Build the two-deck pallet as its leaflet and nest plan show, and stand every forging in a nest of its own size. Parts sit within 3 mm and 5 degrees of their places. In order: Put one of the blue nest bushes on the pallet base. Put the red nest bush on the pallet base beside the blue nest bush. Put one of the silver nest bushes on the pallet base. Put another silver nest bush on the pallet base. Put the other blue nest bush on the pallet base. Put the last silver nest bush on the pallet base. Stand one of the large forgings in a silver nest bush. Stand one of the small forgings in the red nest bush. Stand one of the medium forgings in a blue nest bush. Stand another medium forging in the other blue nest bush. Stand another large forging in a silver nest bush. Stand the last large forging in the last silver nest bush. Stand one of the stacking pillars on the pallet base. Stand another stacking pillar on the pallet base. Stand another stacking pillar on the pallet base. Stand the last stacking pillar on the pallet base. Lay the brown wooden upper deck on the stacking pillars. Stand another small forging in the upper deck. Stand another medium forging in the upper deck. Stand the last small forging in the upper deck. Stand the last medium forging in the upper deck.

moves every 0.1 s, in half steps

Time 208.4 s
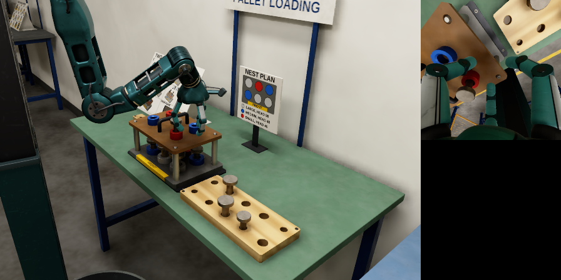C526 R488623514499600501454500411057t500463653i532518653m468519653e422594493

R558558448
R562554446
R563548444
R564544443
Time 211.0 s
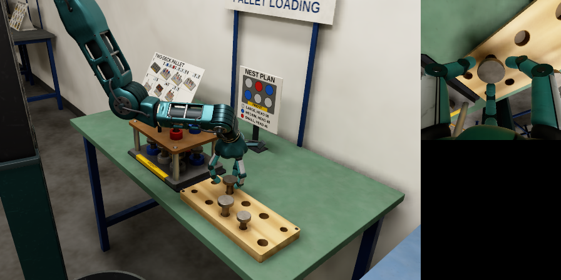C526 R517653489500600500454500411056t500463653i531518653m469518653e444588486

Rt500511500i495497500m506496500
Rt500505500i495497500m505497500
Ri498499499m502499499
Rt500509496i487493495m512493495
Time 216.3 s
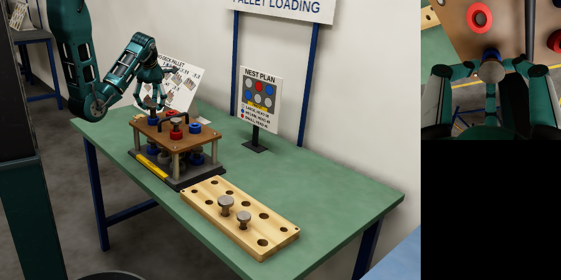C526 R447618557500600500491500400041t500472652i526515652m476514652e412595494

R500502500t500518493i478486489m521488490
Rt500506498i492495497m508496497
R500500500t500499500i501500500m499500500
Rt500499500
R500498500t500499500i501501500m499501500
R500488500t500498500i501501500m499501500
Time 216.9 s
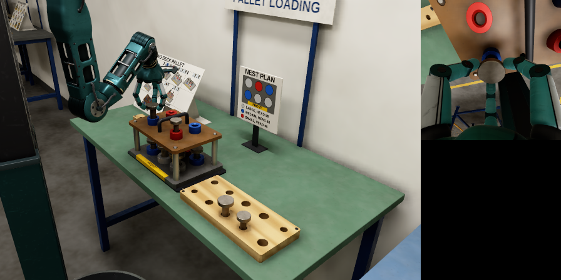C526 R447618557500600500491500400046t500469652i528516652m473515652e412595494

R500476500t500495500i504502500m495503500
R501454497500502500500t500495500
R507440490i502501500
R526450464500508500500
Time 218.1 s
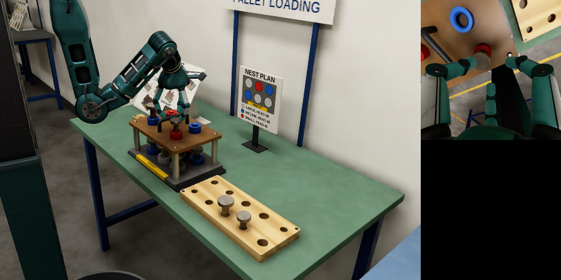C526 R473613520500600501467501406056t500464652i531518652m469518652e415595493

R560524414497516499500
R560524414498516501500
R560522414498516501500
R560522414497516499500
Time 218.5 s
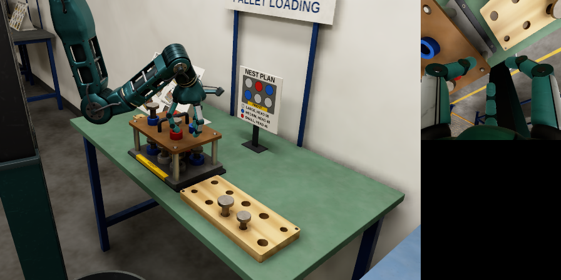C526 R486617501499600501456500410056t500464652i531518652m469518652e422594491

R559522417499516498500
R559522417499516498500
R558522415497516499500
R560524414497516499500
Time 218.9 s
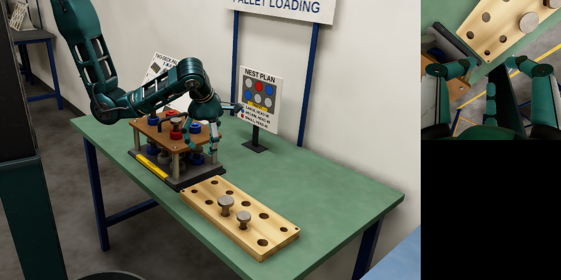C526 R499622483499600501445500416056t500464652i531518652m469518652e431592486

R558524415497516499500
R558522415497516499500
R559522417499514498500
R557526418499514498500
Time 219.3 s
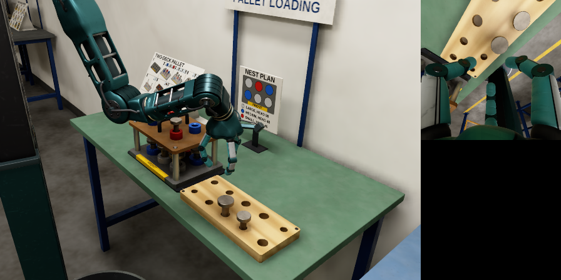C526 R511628465499600501436500423056t500464652i531518652m469518652e441588479

R556532418499516498500
R554544424497514499500
R547556433497512499500
R535564451499510498500
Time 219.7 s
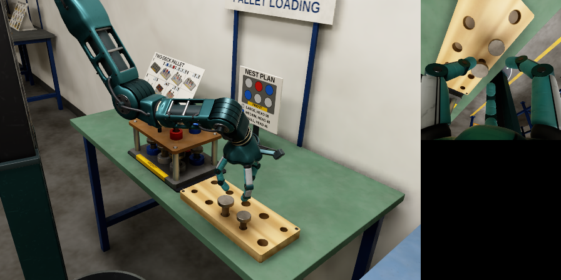C526 R522638449499600501429500430056t500464652i531518652m469518652e451581470

R522564471499506498500
R510554487
R505540496
R502522499
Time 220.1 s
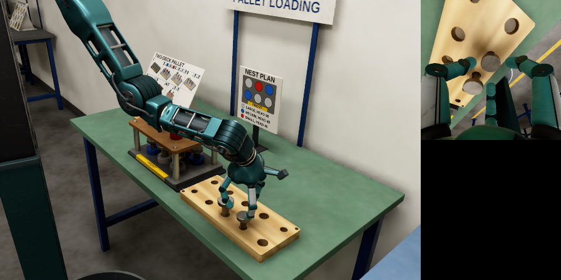C526 R524648446499600501428500431056t500464652i531518652m469518652e456578466

R501506502499502498500
hold
hold
R500508500500498500500t500503500i498499500m502499500
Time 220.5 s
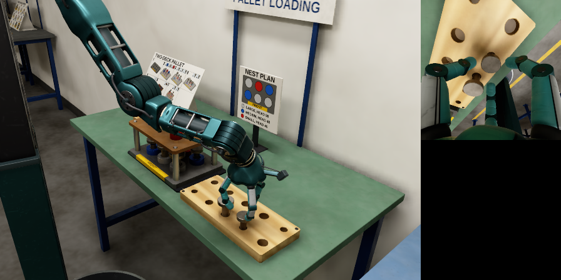C526 R524649447500600500427500432055t500464652i531518652m469518652e455578467

R500518500t500503499i496498499m504498499
R502524499499498498500t500509498i488493497m512493497
R502524499t500501500i498499500m502499500
R500520500t500506499i493496498m507496498
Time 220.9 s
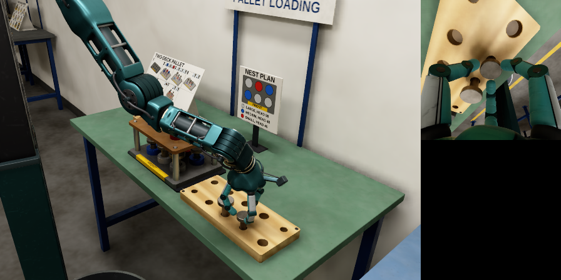C526 R525654446500600500428500431041t500469651i525514651m475514651e457577466

R500512500t500497501i505503501m495503501
R500506500m495503501
Rt500496501i506503502
Rm498501501
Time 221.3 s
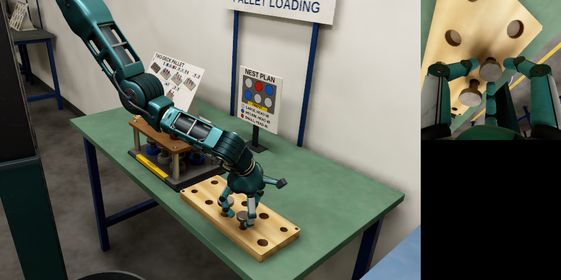C526 R525655446501600500428500431049t500467652i529517652m471517652e457576465

Ri501500500
Rt500502500i497499500m501499500
Rt500508500i492496500m506496500
Rt500508500m507496500
Rt500506498i492495497m508495497
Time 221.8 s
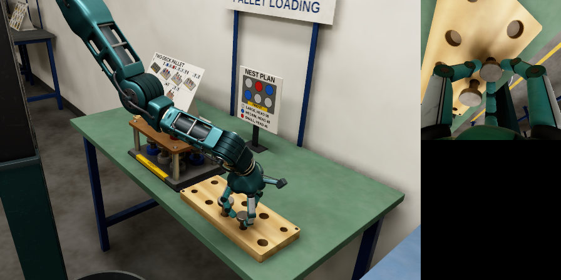C526 R525655446501600500428500431037t500474652i523514653m476514652e457576465

Rt500513495i483490492m517490492
Rt500521490i474485484m526485485
R500496500t500519491i476486486m523486487
R500488500t500514494i482489491m517490492
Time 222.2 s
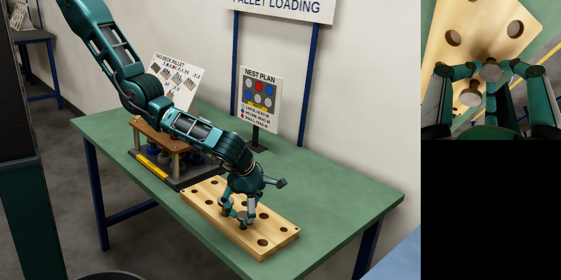C526 R525655446500600500428500431033t500475651i522513651m478512651e457576465

R500474500501500502500
R498458501
R499440503t500515493i480488489m519489490
R495426509t500518492i478487487m522487488
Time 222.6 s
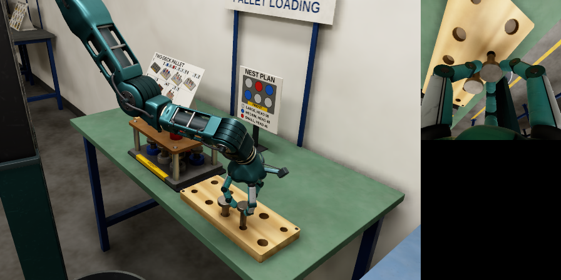C526 R524645447500600500428500431033t500475651i522513652m478513651e455578467

R491418519500498500500t500520490i475485485m524486486
R478426545498494501500t500521490i474484484m525485485
R467438569498492501500i474484484
R458454587501490502500i474484484
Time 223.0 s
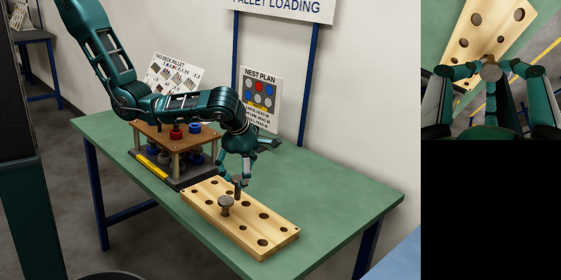C526 R519630458500600499431499428033t500475651i522513651m479512651e449583473

R455464590501488502500
R456470592501488502500
R456472592502490499500
R456474592502490499500
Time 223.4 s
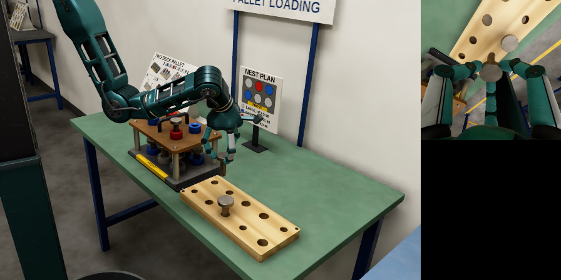C526 R509624477500600500437500422033t500475651i522513651m479512651e440589482

R455476595501488502500
R455476595501488502500
R455474595501488502500i475484484
R456474592503490501500i475484484
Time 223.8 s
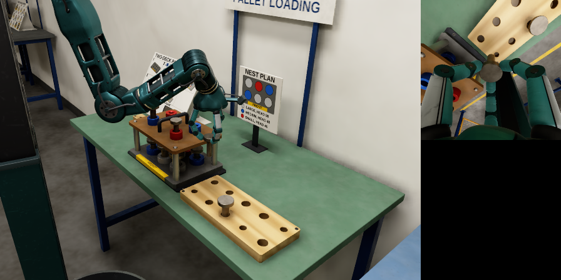C526 R499619498500600499444499417033t500475651i522513651m479512651e433592489

R456474592502490499500i475484484
R454474593500488500500i475484484
R454472593501488502500i475484484
R456470592503488501500i475484485
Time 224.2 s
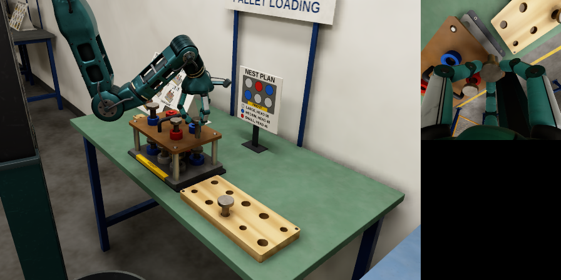C526 R489613517500600499451499413033t500475651i522513651m478512651e428593494

R456470592503490501500i475484485
R456470592501490502500i475483485
R456470592500488500500i475483485
R455470590502488499500i475483485
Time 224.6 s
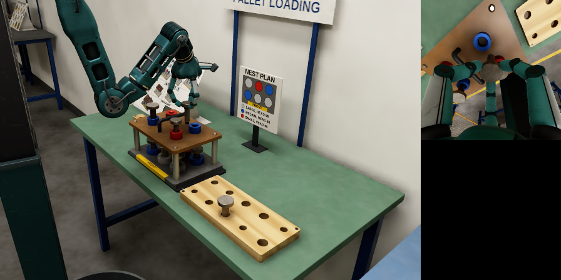C526 R479607537500600499459499409033t500475651i522513651m478512651e427593499

R455470590503490501500i475483485
R456472592501490502500i475483485
R456474594500488500500i475483485
R454480593502488499500i475483485
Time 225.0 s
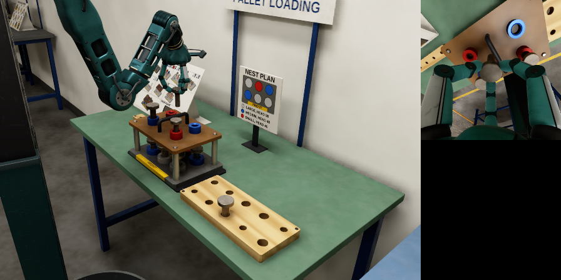C526 R469601557500600499467499406033t500475651i522513651m479512651e430591509

R456492588503490501500i475483485
R468520565501492502500i475483485
R480546539i475483485
R491548515502498499500i475483485
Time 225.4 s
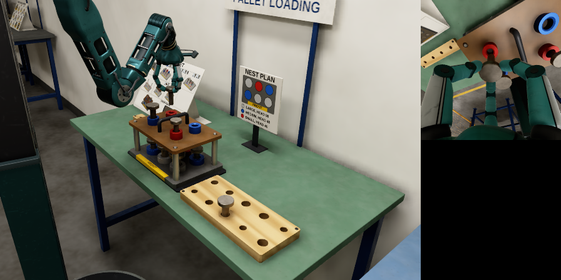C526 R463607570499600499471499404033t500475651i522513651m479512651e427591513

R499538503i475483485
R501520497i475483485
Ri476483485
Ri476483485
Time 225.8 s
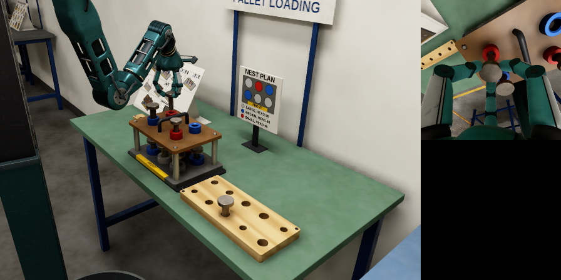C526 R463611569500600500471500404033t500475651i522513651m479512651e425592511

Ri476483485
R500500500i476482485
R502504499i476482485
R502510499i476482485
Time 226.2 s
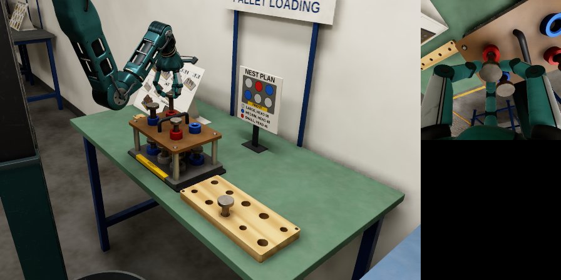C526 R463612570500600500471500404033t500475651i522513651m479512651e425592510

R499512498i476482485m525485486
R499514498i476482485
R500518500i476482485
R500522500i476482485
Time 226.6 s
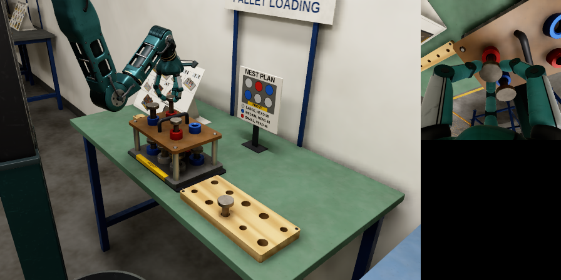C526 R463616570500600500471500404033t500475651i522513651m479512651e424592509

R500522500i476482485
R500522500i476482485
R500518500i476482485m524485486
R500510500i476482485m524485486
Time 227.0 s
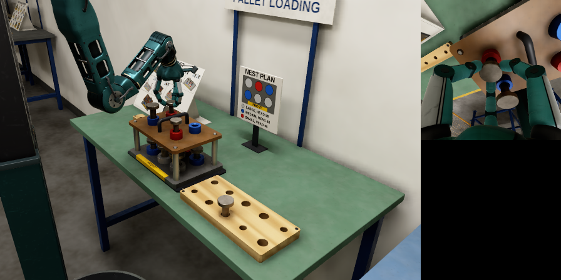C526 R463620570500600500471500404033t500475651i522513651m479512651e422593507

R500504500i476482485m524485486
Ri476482485m525485486
Ri476482485m524485486
Ri476482485m524485486
R500502500t500516493i482486490m519488490
Rt500506498i493495497m507496497
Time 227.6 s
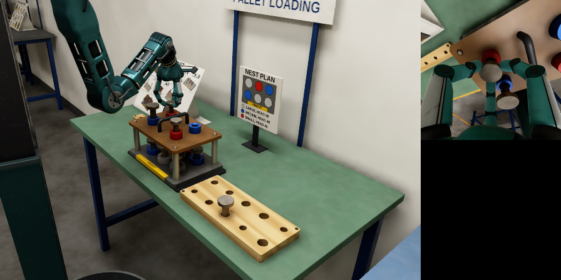C526 R463620570500600500471500404033t500475651i522513651m478512651e422593507

R500500500t500499500i501500500m499500500
R500498500t500499500
R500496500t500498500i501501500m499501500
R500488500t500498500i501501500m499501500
